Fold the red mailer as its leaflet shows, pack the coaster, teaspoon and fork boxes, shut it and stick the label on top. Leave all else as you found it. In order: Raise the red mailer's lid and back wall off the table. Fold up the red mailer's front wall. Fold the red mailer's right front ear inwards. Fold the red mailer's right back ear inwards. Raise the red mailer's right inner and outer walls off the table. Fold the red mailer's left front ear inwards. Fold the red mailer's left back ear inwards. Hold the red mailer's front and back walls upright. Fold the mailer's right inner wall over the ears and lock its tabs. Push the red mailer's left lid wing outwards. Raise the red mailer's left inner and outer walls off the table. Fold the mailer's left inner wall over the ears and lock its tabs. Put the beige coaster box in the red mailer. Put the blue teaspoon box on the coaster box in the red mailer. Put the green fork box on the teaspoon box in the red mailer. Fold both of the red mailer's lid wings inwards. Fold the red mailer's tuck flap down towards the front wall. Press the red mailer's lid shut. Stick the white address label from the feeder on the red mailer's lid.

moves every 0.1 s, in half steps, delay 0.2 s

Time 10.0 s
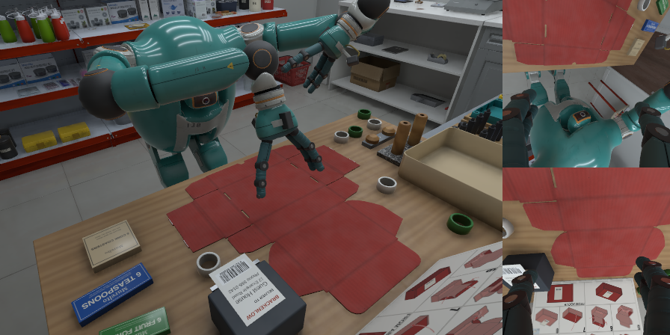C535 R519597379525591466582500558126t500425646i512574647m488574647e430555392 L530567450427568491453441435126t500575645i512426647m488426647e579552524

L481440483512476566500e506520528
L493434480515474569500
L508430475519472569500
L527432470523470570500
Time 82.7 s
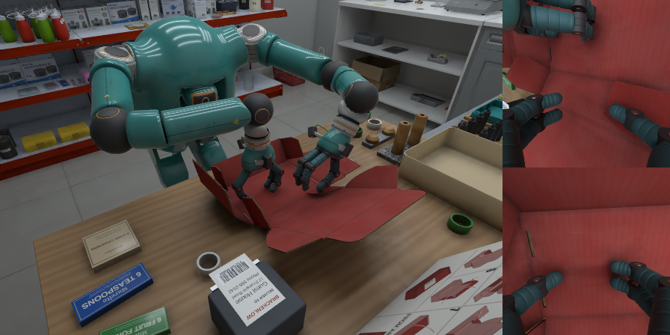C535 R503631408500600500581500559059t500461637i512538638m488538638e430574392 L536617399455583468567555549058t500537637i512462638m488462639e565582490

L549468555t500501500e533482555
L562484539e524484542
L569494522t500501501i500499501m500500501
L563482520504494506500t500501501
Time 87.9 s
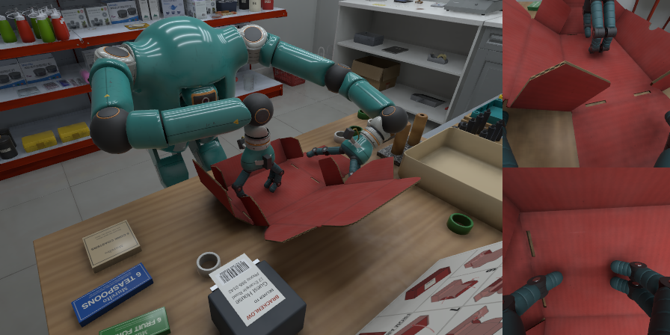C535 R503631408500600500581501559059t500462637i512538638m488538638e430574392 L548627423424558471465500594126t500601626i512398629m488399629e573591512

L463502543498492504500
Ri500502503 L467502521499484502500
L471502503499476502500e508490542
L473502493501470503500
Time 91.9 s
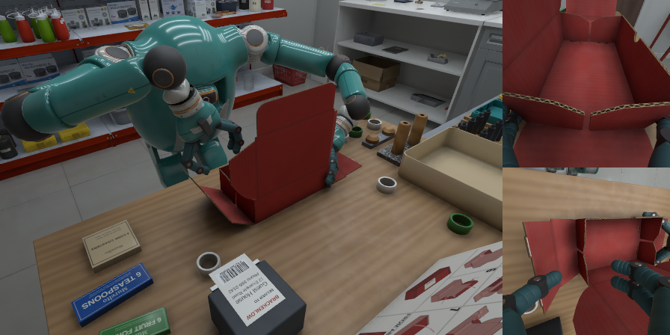C535 R479595393533592523575460553062t500460639i512539639m488539639e390565389 L537627431433556451441500581126t500588636i512408635m488414638e578590534

R419548440516502478500
R440570451516496478500
R465590470515492480500
R503578499510492487500 Li500505503m500522508
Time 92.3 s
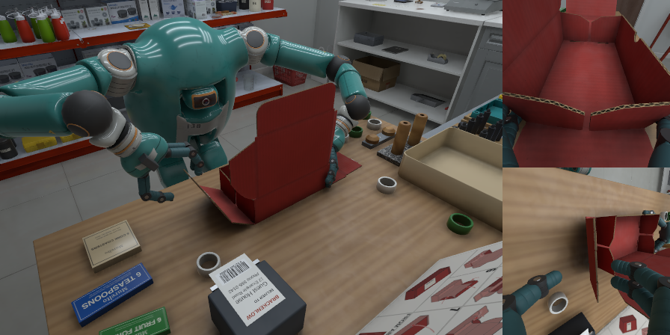C535 R461602380548582532568442545062t500460639i512539639m488539639e367565396 L537627431433556451441500581126t500588636i512408635m488414639e578590534

R534548523504494495500
R549514533497498503500
R550490536494500508500
R553478539497500503500
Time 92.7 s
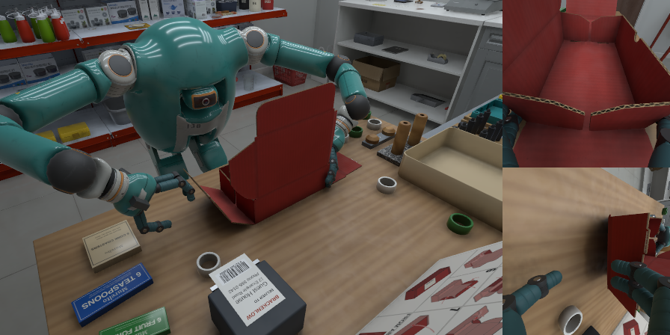C535 R460617379555573541559432543062t500460639i512539639m488539639e366574397 L537627431433556451441500581126t500588636i512408635m488414639e578590534

R560476544502500496500e529502488 Lt500489506i500503502m500517507
R568480550508500490500e531508489 Lt500496502i500501501m500505503
R573486554510500487500 Lt500499500i500501500m500501500
R571498553m500500501 Lt500499500i500501500m500501500
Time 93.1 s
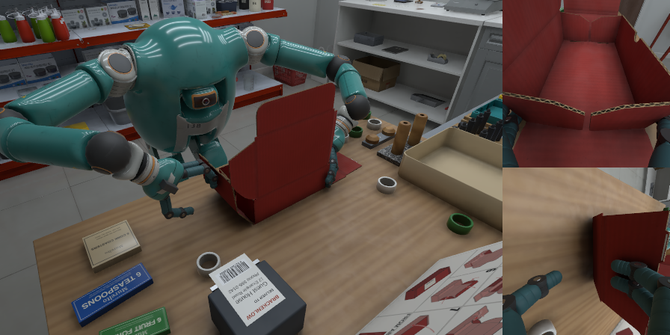C535 R471614387553575539561434544061t500460639i512539639m488539639e372575394 L537627431433556451441500581126t500588636i512408635m488414639e578590534

R563504546 Lt500506497i500499500m500499500
R545504532494500510500 Lt500503499i500502501m500502501
R525502519484500522500 Lt500498502i500504503m500505503
R516500513480500526500 Lt500494504i500507504m500506503
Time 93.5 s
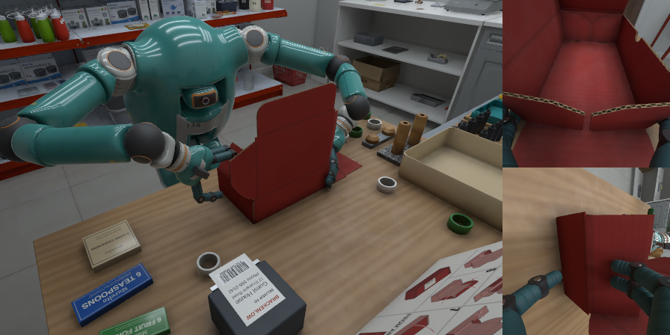C535 R487612398557570542557429541061t500460639i512539639m488538640e381579391 L537627431433556451441500581126t500591634i512407634m488412637e578590534

R514504512480500528500 Lt500495503i500505503
R512508507480500528500m500502500 Lt500497502i500504502m500503502
R510510506480500526500 Lt500498501i500502501
R508510506480500526500 Lt500499501i500501501m500502502
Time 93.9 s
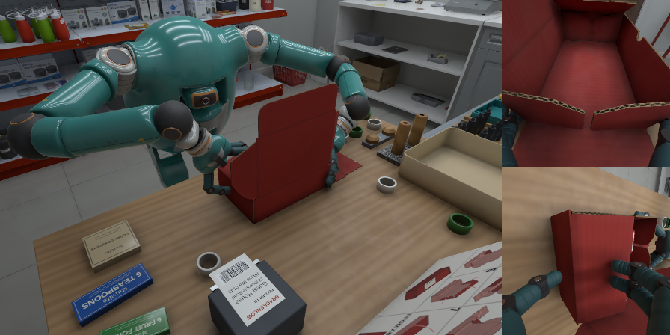C535 R491613401543584532568446549061t500460639i512539639m488538640e392575388 L537627431433556451441500581126t500592634i512409635m488414638e578590534

R507512505480500526500t500500499e554474496 Lt500500501m500502501
R506514502480500526500i500499499 Li500501501m500502501
R502514501480500526500t500501500i500499500m500499500 Lt500499500m500501500
R502514501480500526500t500501499i500499499m500499499 Lt500499500i500501500
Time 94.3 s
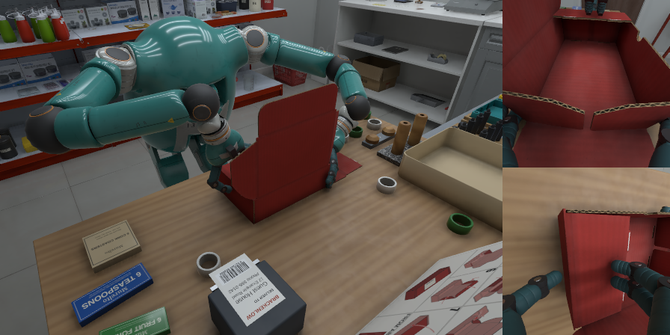C535 R492615402525595519576468556061t500460638i512539639m488539639e403570387 L537627431433556451441500581126t500593633i512408634m488413638e578590534

R502516501481500525500t500502497i500497496m500496495 Lt500500499m500499500
R500524500486500518500t500502500i500498500m500498500 Lt500500501m500500501
R497534497492500510500t500507499i500495500m500495500 Lt500497502m500502501
R495540496495500507500t500512497i500491499m500491499 Lt500496503
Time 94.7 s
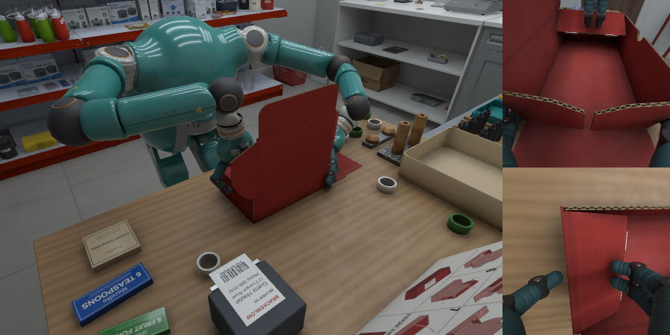C535 R492618402507600505580491559058t500462637i512537637m488538638e415567388 L537627431433556451441500581126t500594632i512408635m488413638e578590534

R494540498498500506500t500508497i500493498m500493498 Lm500503501
R495528496498500504500t500500499i500498499m500499499 Lt500498501m500502501
R493516495t500495501i500502500m500503500 Lm500501501
R493510495t500496501i500502500 Lt500499501
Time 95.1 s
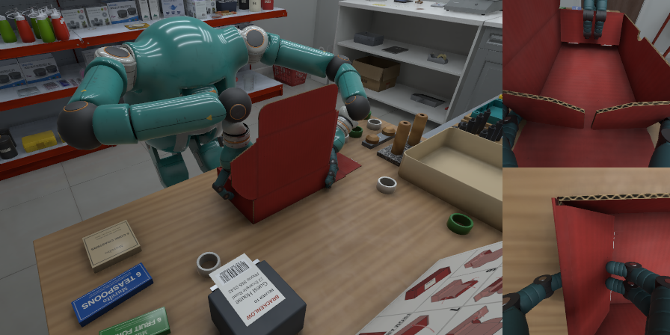C535 R491626402501600501581499559041t500472634i512530636m488530636e417570388 L537627431433556451441500581126t500593633i512409635m488413638e578590534

R492508494t500498499i500500499m500501499 Lt500498502i500499500
R492506494t500500498i500499498m500499498 Lm500502501
R493504495t500501498i500498498
R495502496m500499498 Lt500499500i500501501m500496497
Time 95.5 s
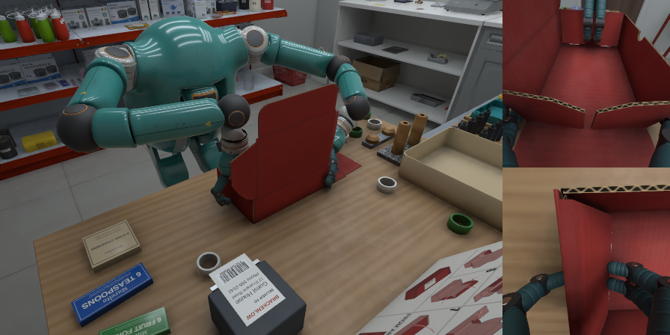C535 R490628401500600501581500559048t500467634i512533635m488533636e416571388 L537627431433556451441500581126t500594633i512408635m488413638e578590534

R495502496t500501499i500499499 Lt500501499i500501500m500494495
Rt500501499m500499499 Lm500494496
R498502499t500502499 Lm500497498
Rt500502499i500498499m500498499 Li500499500
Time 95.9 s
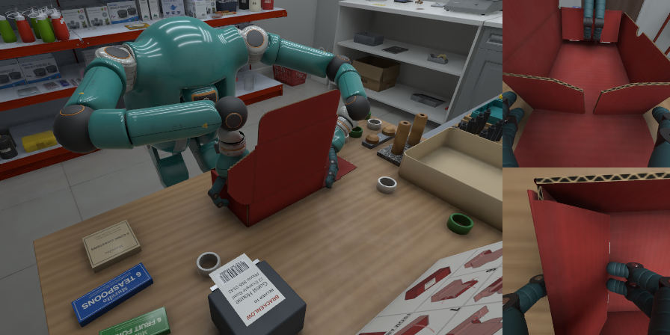C535 R489629400500600501581500559047t500468633i512532633m488532634e415571388 L537627431433556451441500581126t500592634i512408635m488411637e578590534

Rt500502499
Rt500502499i500497499m500498499
Rt500503499i500497499m500498499
Rt500504498i500497498m500497499 L499498502
